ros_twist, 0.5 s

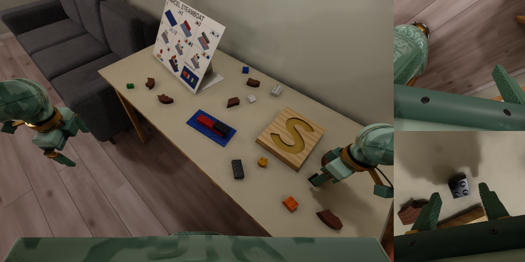R 318 -405 51, -1 0 -100, -46 89 0, 58. L 396 374 112, 1 1 -100, 100 1 1, 110. Base. Head 0 56. Camera 138 0 579, 56 0 -83, 0 -100 0

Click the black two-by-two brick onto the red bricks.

right_twist: {linear: {x: 0.005, y: 0.000, z: -0.024}, angular: {x: 0.00, y: 0.00, z: 0.08}}
right_gripper: {position: 0.058}
left_twist: {linear: {x: 0.000, y: 0.000, z: 0.000}, angular: {x: 0.00, y: 0.00, z: 0.00}}
left_gripper: {position: 0.110}
cmd_vel: {linear: {x: 0.000, y: 0.000}, angular: {z: 0.000}}
head: {pan: 0.00, tilt: 0.00}
